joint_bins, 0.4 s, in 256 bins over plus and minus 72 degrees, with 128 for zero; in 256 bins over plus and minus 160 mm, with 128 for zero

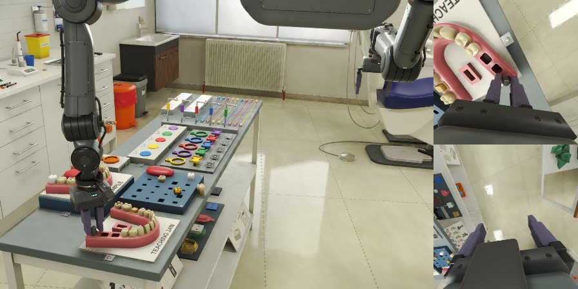R joints 32 -2 -3 69 2 -101 2, 605 -213 305, 0 0 -100, 0 -100 0, 94. L joints -51 62 -48 78 11 -5 118, -140 515 52, -1 0 -100, -74 67 0, 23. Torso joints 787. Base. Camera -1032 -28 690, 91 22 -37, 24 -97 3

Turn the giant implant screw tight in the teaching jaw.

128 128 128 128 128 128 128 255 122 125 138 128 124 129 159 61 128 128 128 128
